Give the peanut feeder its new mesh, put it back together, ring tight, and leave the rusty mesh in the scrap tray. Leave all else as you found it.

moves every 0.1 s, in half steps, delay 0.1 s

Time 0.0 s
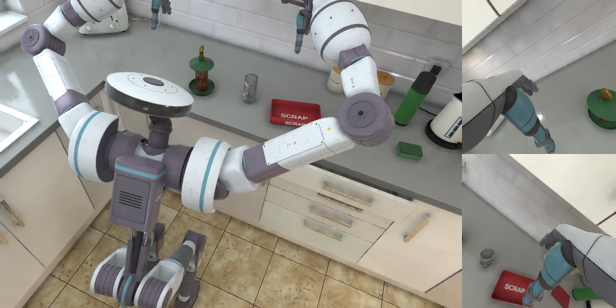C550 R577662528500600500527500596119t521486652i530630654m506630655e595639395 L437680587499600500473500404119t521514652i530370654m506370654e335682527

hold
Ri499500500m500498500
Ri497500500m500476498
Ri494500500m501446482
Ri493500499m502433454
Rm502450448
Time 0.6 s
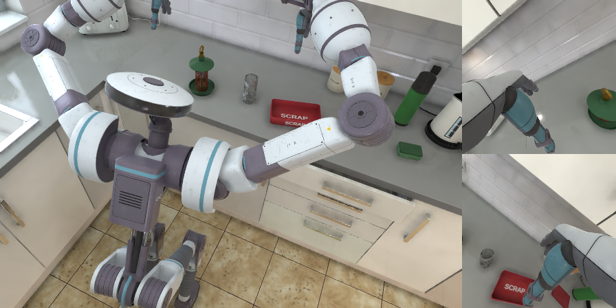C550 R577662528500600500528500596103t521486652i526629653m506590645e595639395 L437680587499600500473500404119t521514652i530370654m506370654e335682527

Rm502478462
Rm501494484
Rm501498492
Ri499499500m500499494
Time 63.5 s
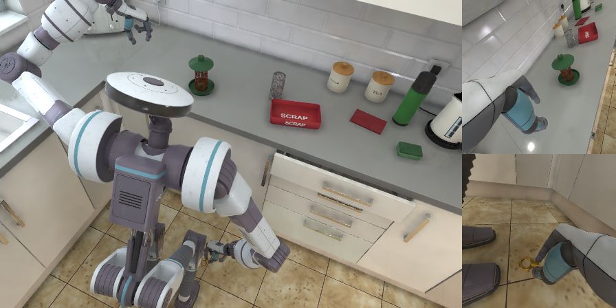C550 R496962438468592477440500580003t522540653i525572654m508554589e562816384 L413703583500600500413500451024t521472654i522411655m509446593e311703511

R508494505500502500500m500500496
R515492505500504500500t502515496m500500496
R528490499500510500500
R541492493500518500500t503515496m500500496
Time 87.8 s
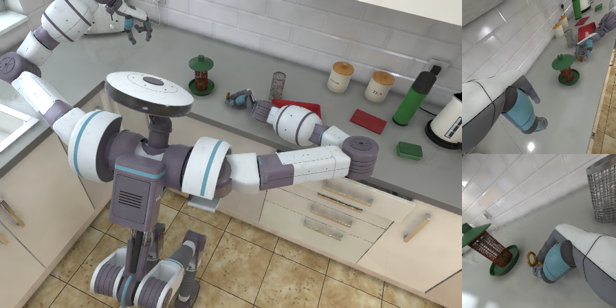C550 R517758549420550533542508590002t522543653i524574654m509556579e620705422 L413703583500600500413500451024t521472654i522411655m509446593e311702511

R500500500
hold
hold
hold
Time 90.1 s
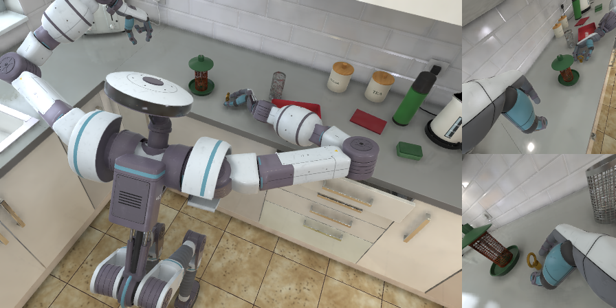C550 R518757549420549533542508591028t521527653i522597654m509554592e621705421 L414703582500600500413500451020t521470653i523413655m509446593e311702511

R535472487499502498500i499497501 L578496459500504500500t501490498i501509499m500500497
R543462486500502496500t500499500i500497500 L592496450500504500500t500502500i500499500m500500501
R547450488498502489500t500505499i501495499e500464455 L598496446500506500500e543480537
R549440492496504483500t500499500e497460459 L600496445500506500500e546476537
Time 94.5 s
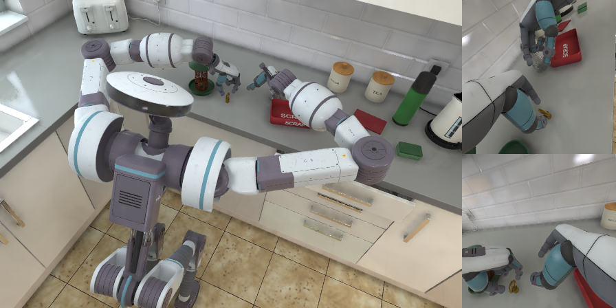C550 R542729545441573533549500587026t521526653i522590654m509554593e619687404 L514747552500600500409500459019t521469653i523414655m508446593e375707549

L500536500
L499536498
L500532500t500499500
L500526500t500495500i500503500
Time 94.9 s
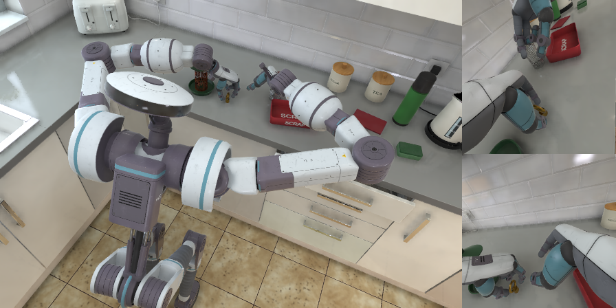C550 R542729545441573533549500587026t521526653i522590654m509554593e619687404 L514754552500600500409500459019t521469653i523414655m508446593e375711549

L502516499
L502508499t500496500
Lt500497500i500503500
Lt500497500
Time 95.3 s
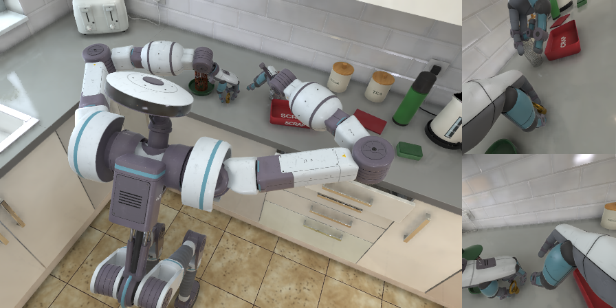C550 R542729545441573533549500587026t521526653i522590654m509554593e619687404 L514757552500600500409500459013t522464653i523416655m508446593e375713549

Li500503500
Lt500497500i501504500
Lt500496500
Li501505500
Lt499496500i500505500
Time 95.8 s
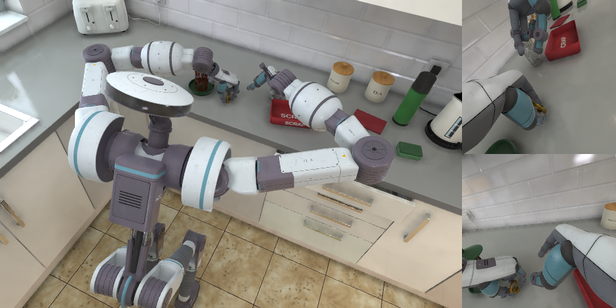C550 R542729545441573533549500587026t521526653i522590654m509554593e619687404 L514757552500600500409501459008t522460653i523418655m508446593e375713549

Lt499497500i500505500
Lt500496500i501506500
Lt500496500i501507500
Lt500500499i500503499
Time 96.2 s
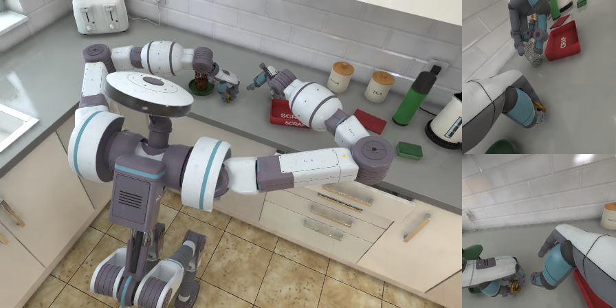C550 R542729545441573533549500587026t521526653i522590654m509554593e619687404 L514757552501600500409501459003t521457653i523421656m508446593e375713549

Lt501491497i502511496m500500498
Lt502482494i503519493m500501496
Lt503477492i504523492
Lm500500496
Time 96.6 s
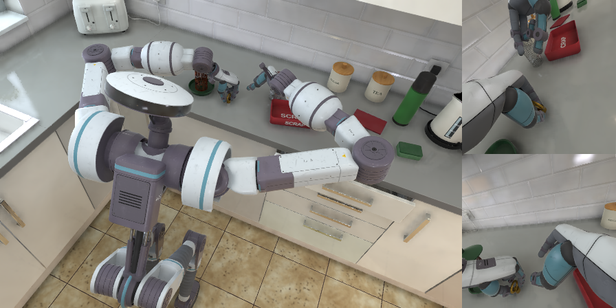C550 R542729545441573533549500587026t521526653i522590654m509554593e619687404 L514757552500600500409501459000t521455653i524425655m508446591e375713549

Lm500500496
Lm500500496
Lm500500496
L500500500500500500500m500500496
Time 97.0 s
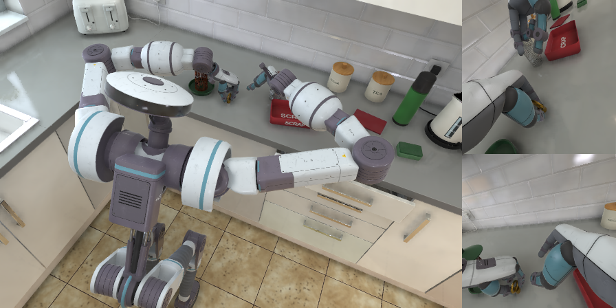C550 R542729545441573533549500587026t521526653i522590654m509554593e619687404 L514757552500600500409501459000t521454653i524425655m508446586e375713549

hold
Lm500500496
hold
hold
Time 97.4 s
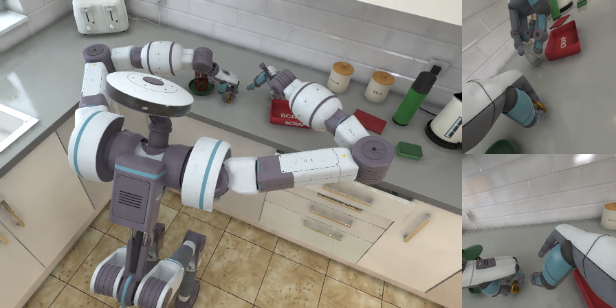C550 R542729545441573533549500587026t521526653i522590654m509554593e619687404 L514757552501600500409501459000t521454653i524425655m508446582e375713549

Lt502488496i502512496
Lt500499500i500501500m500500501
Lt500501500i500499500m500500502
hold
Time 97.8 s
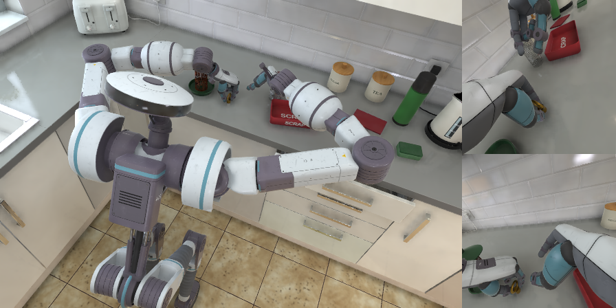C550 R542729545441573533549500587026t521526653i522590654m509554593e619687404 L514757552501600500409501459000t521455653i524425655m509446580e375713549

Lt500500499i500499500m500500501
Lt500500499
Lt500504500i499496500
Li499495500
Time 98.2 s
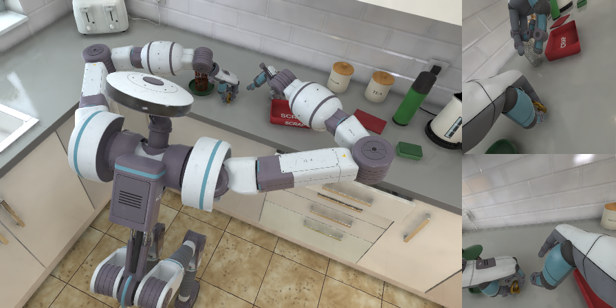C550 R542729545441573533549500587026t521526653i522590654m509554593e619687404 L514757552500600500409501459002t521457653i524423655m509446582e375713549

hold
Li500497500
Lt501500500
L500502500496502500500
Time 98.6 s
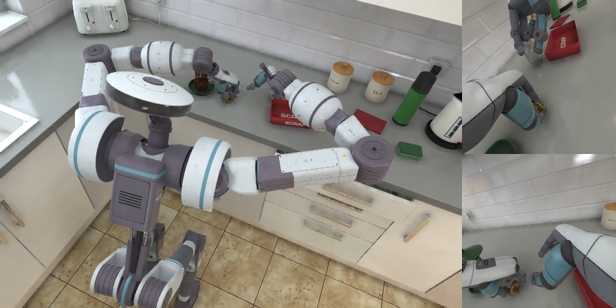C550 R542729545441573533549500587026t521526653i522590654m509554593e619687404 L514757552500600500409501459008t521460653i523419655m509446582e375713549

L502504499492504498500
L502502499488506496500i500500499
L502502499488506496500
L503500501489504498500
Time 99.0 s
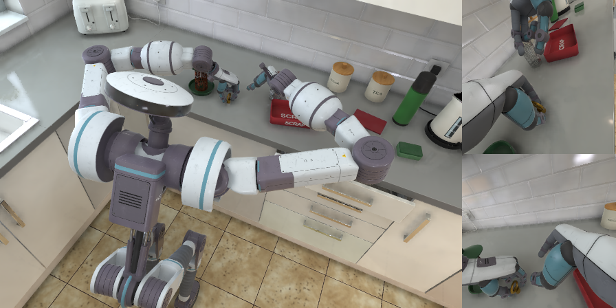C550 R542729545441573533549500587026t521526653i522590654m509554593e619687404 L515757552502600494407500462008t521460653i523418654m509446582e374715549

L502500499492504498500t500502500i500501501m500500504
L502500499496502498500t500504501i499499501m500500511
L500500500i500502501
Lt500502500m500500503
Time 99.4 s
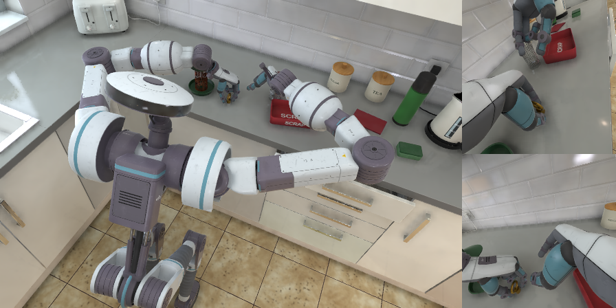C550 R542729545441573533549500587026t521526653i522590654m509554593e619687404 L515757551503599490407500464010t521463653i523418655m509447589e374717549

Lt500497500i500503500m500499502
Lt500494500i500505500
Lt500495500i501506500
Lt500495500i501506500
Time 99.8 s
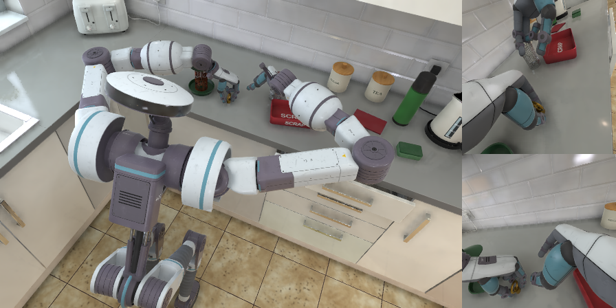C550 R542729545441573533549500587026t521526653i522590654m509554593e619687404 L515757551503599490407500464006t521460653i523422655m509446592e374717549

Lt500498499i500503499
Lt501490497i501509497m500500498
Lt501484495i502515495m500501496
Lt501489497i502511497
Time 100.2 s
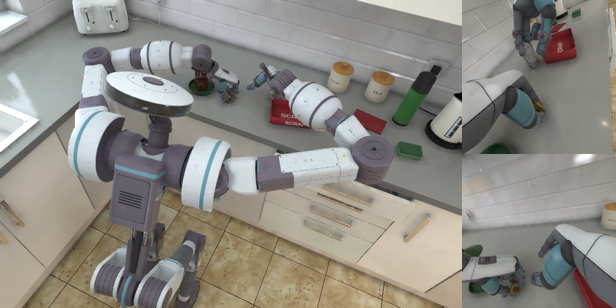C550 R542729545441573533549500587026t521526653i522590654m509554593e619687404 L515757551503599490407500464003t522458653i524424655m509446592e374717549

Lt501493498i501508498m500500496
Lt501493498m500500496
Lm500500496
Lm500500496
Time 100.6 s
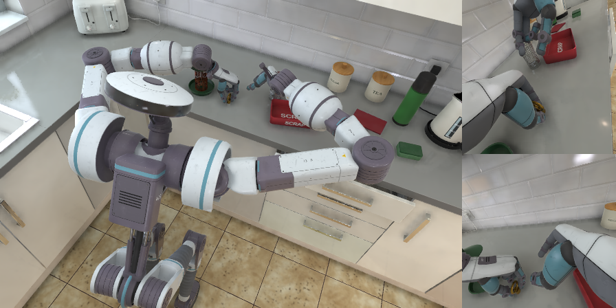C550 R542729545441573533549500587026t521526653i522590654m509554593e619687404 L515757551503599490407500464003t521458653i524425655m509446586e374717549

hold
Lm500500496
hold
Lm500500497
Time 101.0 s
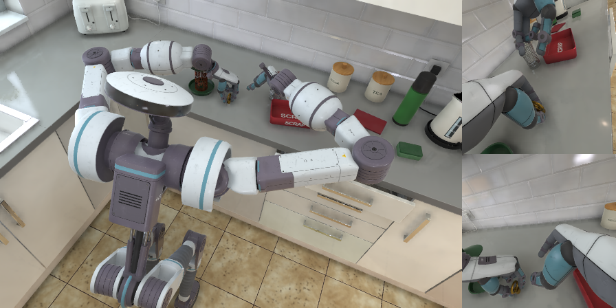C550 R542729545441573533549500587026t521526653i522590654m509554593e619687404 L515757551503599490407500464003t521458653i524425655m509446582e374717549

Lm500499498
hold
L500496500m500498498
L500490500
L500474500
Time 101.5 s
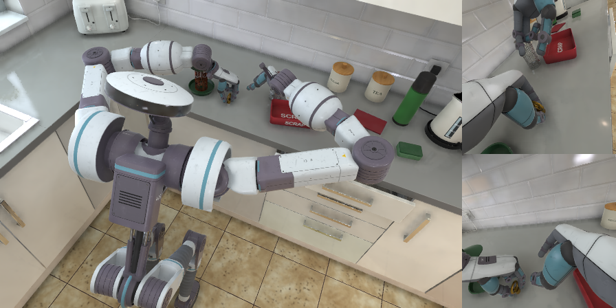C550 R542729545441573533549500587026t521526653i522590654m509554593e619687404 L515757551503599490407500464003t521458653i524424655m509444579e374717549

L500458500
L501434497e506462501
L500416496t502490497i502510497e507448500
L500396496t502488496i502511496e509440499
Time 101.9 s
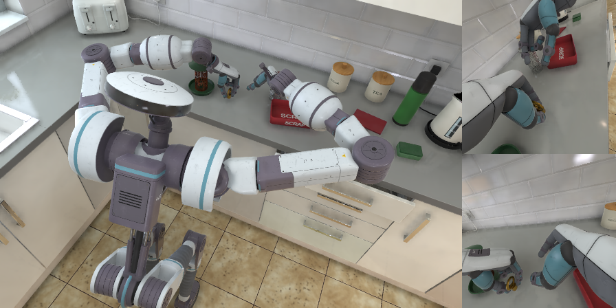C550 R542729545441573533549500587026t521526653i522590654m509554593e619687404 L515747551504599490407500464004t521458653i524424655m509444578e374713549

L498388497t502487496i502513496e511440498
R494498502 L491388501t501485495i502515495
R487490506 L481392508500502500500t502484495i503517494
R473480513 L461402518500506500500t502483495i503518494
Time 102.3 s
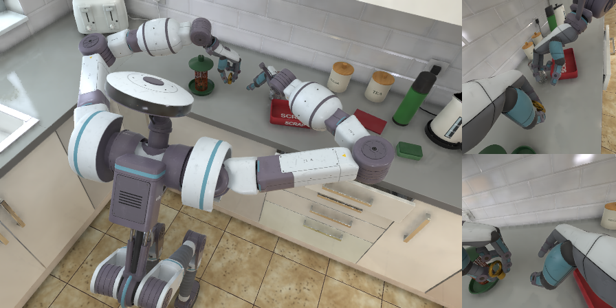C550 R541728545440573533549500587026t521526653i522590654m509554593e619687404 L514725551504599490407500464003t522457653i524425655m509444578e375701549

R460470516 L446408528500508500500e469468489
R446460520 L433416536500510500500e461474487
R440454525 L426420541500512500500e457478485
R438452526 L419438545500514500500e455492486
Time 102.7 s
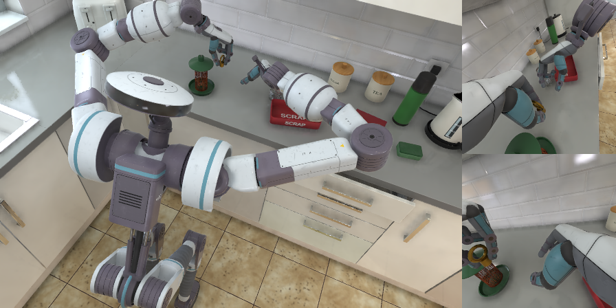C550 R533722549440573533549500587026t521526653i522590654m509554593e617680410 L502707556503599490405500470002t522457653i524425655m509444578e370695546

R438454526 L417454552500514500500e452500485
R437454524 L411474558498514501500e454512487
R437454524 L407488562499514503500e454516487
R438454526 L404498565501516502500e452520485
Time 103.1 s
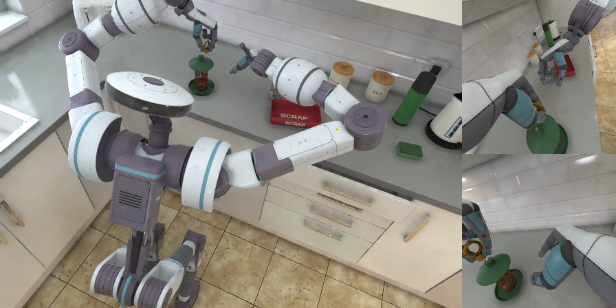C550 R520712554441573533549500587026t521526653i522590654m509554593e612669421 L485698566502599489402500479002t522457653i524425655m509444578e361694543

R439456527 L405500566500516500500e454516484
R439464527 L403502567500516500500
R439476527 L403502567500516500500
R439490530 L405500566501516502500
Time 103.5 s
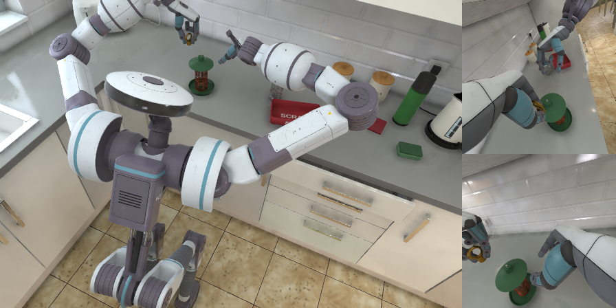C550 R508704559441573533549500587026t521526653i522590654m509554593e605659431 L465698579502599490400501491002t522457653i524425655m509444578e351698540

R440500532e465478561 L405502566499516503500e480506491
R444508531 L412500559499514503500e487500494
R454508528 L422500553501512502500e490502495
R465506520 L444498539501510502500e496496498
